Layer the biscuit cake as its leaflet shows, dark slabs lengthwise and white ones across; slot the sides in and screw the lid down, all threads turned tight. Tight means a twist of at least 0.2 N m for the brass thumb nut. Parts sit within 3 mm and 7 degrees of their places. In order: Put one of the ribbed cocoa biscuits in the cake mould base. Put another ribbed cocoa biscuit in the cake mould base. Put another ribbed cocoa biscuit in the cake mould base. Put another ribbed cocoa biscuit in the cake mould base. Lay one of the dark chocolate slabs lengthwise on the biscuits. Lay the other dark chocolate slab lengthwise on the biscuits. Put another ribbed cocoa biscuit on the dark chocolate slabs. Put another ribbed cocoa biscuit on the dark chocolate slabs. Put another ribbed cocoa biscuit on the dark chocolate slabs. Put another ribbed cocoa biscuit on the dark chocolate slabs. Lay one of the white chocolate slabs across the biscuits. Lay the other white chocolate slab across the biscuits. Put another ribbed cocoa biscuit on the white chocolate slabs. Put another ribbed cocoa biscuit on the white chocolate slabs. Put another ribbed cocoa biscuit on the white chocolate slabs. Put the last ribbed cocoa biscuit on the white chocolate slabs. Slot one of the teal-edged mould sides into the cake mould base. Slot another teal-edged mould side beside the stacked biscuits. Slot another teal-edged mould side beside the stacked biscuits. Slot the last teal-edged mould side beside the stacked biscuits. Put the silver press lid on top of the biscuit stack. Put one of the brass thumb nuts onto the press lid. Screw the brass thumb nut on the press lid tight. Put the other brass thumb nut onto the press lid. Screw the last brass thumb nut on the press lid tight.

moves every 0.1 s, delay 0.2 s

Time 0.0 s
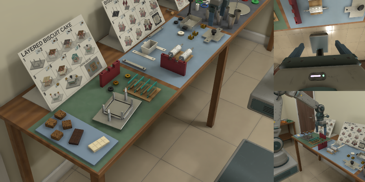C540 R598727654500600500559500581110e655628601

hold
B500500503
B500500509
B500500519
B500500530
B500500541
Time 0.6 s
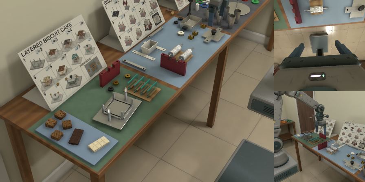C540 R597727653500600500557500582110e655628601

R499500499 B500500549
B500500556
B500500563
B500500570
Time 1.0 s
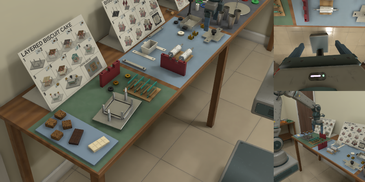C540 R588727641500600500547500588110e652628597

B500500576
R500500499 B500500580
B500500583
B500500585
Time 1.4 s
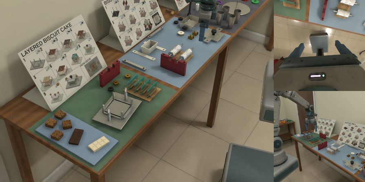C540 R577727619500600500528500596110e649628589

B500500587
B500500587
B500500586
B500500583
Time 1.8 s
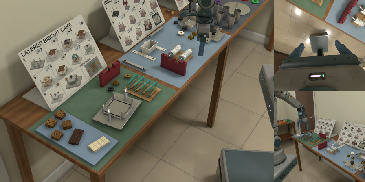C540 R570727591500600500504500600110e647628579

B500500579
B500500574
B500500568
B500500561
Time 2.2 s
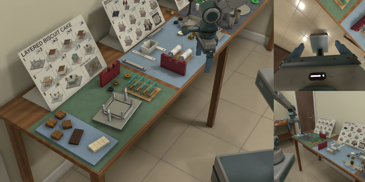C540 R570727563500600500481500598110e647628569

B500500553
R500500501 B500500545
B500500536
B500500526
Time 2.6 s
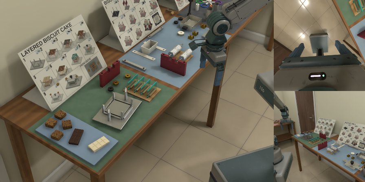C540 R574727543500600500465500594110e649628562

R499500501 B500500516
hold
B507500502
B518500501
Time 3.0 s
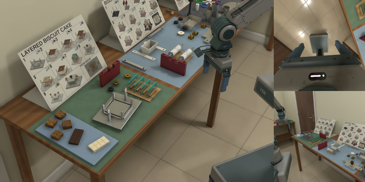C540 R576727535500600500458500591110e650628559

B532500503
R498501499 B543500504
B553500506
B561500507
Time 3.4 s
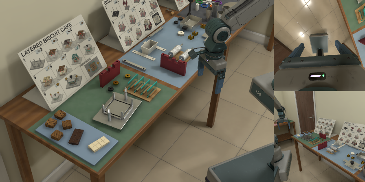C540 R570727532500600500458500591110e645628556

B566501508
B567501508
B565501507
B561500505
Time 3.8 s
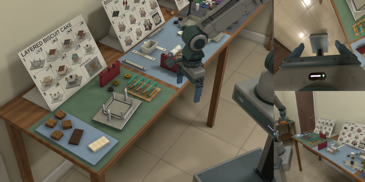C540 R546727517500600500456500590110e623628545

B554500505
B545500505
B533500504
B520500502
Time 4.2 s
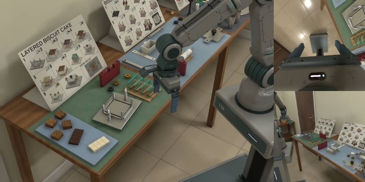C540 R525727505500600500455500589110e601628533

B508500499
B502500493
B503500483
B506500471
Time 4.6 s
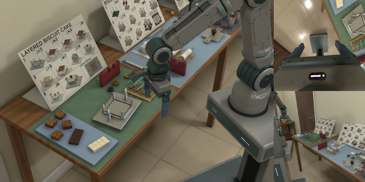C540 R519727501500600500454500589110e592628528

R498501501 B510500460
B512500450
B514499442
B515499435
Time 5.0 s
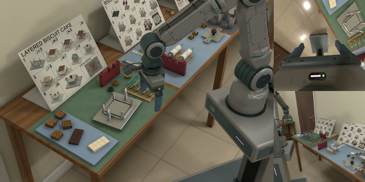C540 R513727510500600500462500592110e589628530

B517499429
R500500501 B519499423
B520499418
B520498415
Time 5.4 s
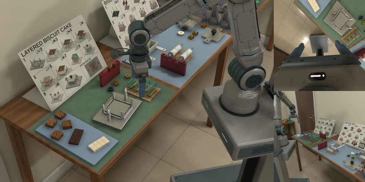C540 R503727527500600500477500597110e581628535

B520498414
B520498415
B520498418
B519498421
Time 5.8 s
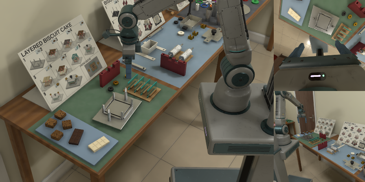C540 R494727559500600500504500600110e572628544

B518499426
R500499500 B517499433
B515499440
B513499447
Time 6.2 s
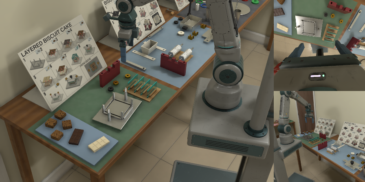C540 R492727586500600500526500596110e565628555

B510499457
R500500499 B508499467
B506500478
R500500499 B503500489
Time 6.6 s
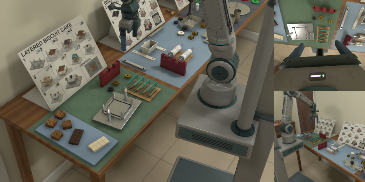C540 R494727603500600500540500592110e562628563

R500500499
hold
hold
hold
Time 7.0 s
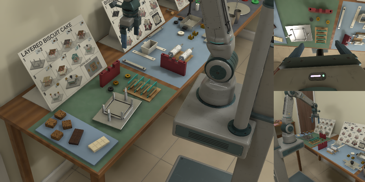C540 R495727607500600500543500590110e561628565

R498501498500499500500
R496501495500497500500
R490504488500494500500
R484507482500491500460
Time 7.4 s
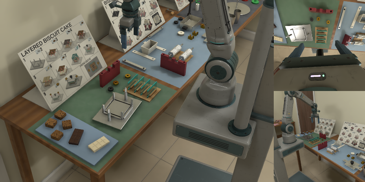C540 R495727606500600500542500591110e561628565

R476512473500487500460
R470515466500483500460
R465518460500480500480
R462520456500478500500
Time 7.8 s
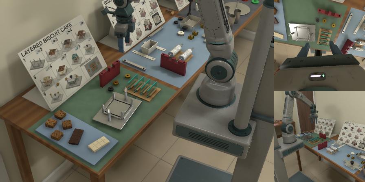C540 R487731597500600500527500596070e557629564

R461522455500476500500
R461522455500476501500
R461521455500476501500
R462521455499477500500
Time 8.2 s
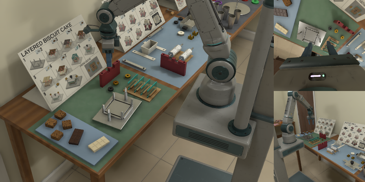C540 R471739580501600500495500600050e545633563

R461521455499477500500
R461521455500476501500
R461520454500476501500
R461520454500476501500
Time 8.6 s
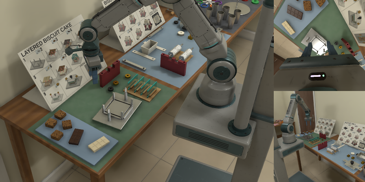C540 R454748561501600500462500593050e531641561

R460519455500476501500
R461517455500476500500
R462515456500478500500
R464515460499480501500
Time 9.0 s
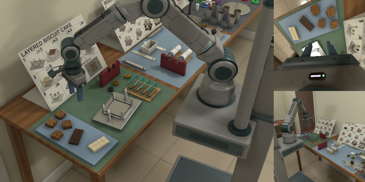C540 R440755545500600500436500577050e516654556

R470513466499483501500
R477510474500486501500
R485509483500491501500
R491509490500495501500
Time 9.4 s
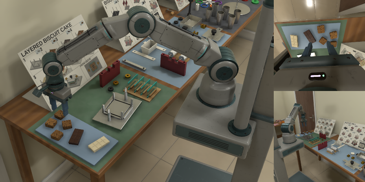C540 R424762527501600500415501553050e504670549

R496507497
R499504499
R500502500
hold
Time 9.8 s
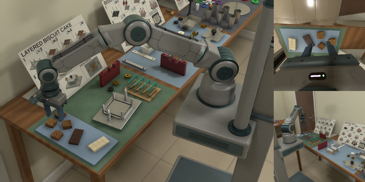C540 R421765523500600500412500547050e500677546

hold
hold
R500503501
R500508501
R499517501
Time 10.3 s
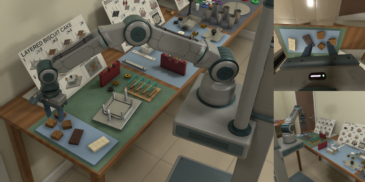C540 R421765523500600500412500547050e500677546

R498524501500501500500
R497529501
R497529501500501500500
R498523501
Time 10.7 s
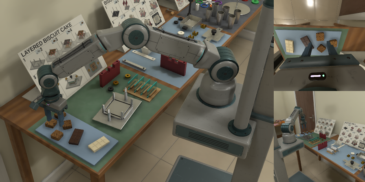C540 R420773523500600500412500548050e499680546

R500516501500501500500
R500509501
R500505500
R500502500
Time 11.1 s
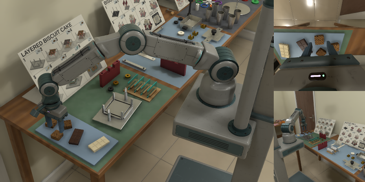C540 R419782524500600500413500549050e496686545

R500501500
R500501500
hold
hold
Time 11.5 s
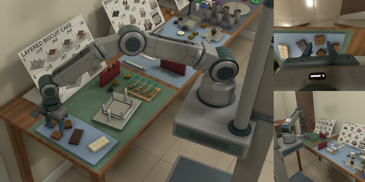C540 R419783524500600500413500549050e496687545

hold
R500504500
R500508500
R500511500500501500500
R500511501
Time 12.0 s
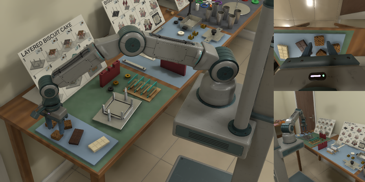C540 R419784524500600500413500549050e496687545

R500509501
R500506500
R500502500
hold
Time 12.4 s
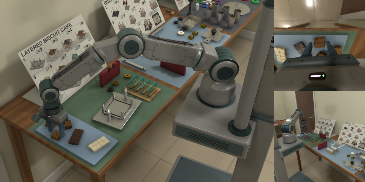C540 R419788524500600500413500550050e495690545

R500500501500500500484
hold
hold
hold
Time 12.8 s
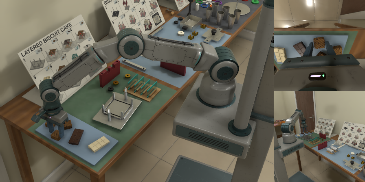C540 R419789524500600500413500550039e495690545

hold
R500500500500500500495
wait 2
R501496500
R501491500
R503482502
R507474506
R517468516500499500500
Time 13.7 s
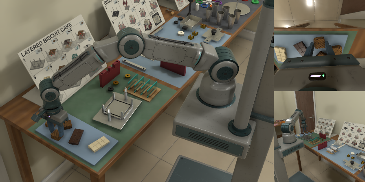C540 R419787524500600500413500550039e495689545

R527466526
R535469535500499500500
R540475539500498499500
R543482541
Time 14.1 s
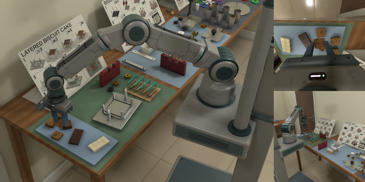C540 R426775530499600500413499549039e501675550

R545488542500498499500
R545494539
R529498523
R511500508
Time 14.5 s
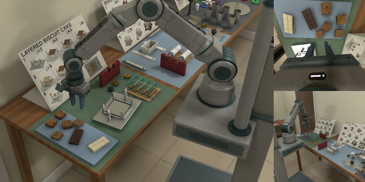C540 R443767546500600500412500547034e513657560

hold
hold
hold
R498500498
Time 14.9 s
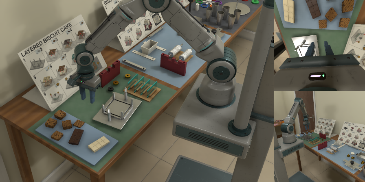C540 R451767552500600500411500546034e518652563

R495503495
R489512491
R484522488500499500516
R481530485
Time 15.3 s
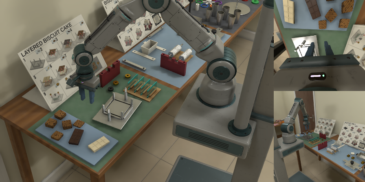C540 R450767551500600500411500546034e517653563

R482531485
R487527489
R493520493500499501500
R498512497
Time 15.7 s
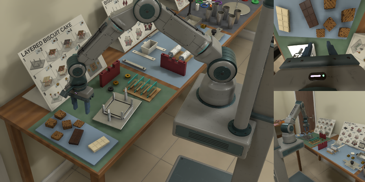C540 R443778546501600500411500546050e509663560

R499506499
R500503500
hold
hold
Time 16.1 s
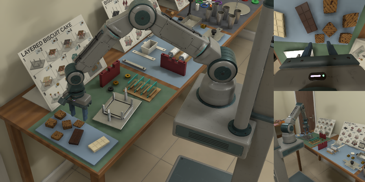C540 R441784544500600500411500545050e506667559

R500500500
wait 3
R500505501500501500500
R500510501
R499515501500502500500
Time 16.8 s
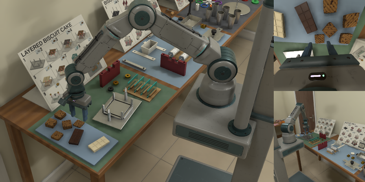C540 R441785544500600500411500545050e505668559

R499515501
R500513501
R500507500
R500503500
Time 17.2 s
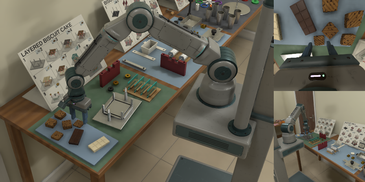C540 R440790544500600500412500547050e503671558

hold
R500500500500500500484
hold
hold
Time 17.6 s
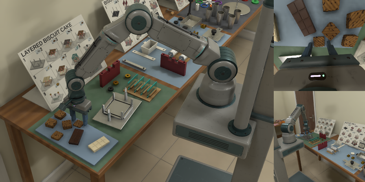C540 R440792544500600500412500547050e503672558

hold
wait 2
R500497500
R501492501
R505484503
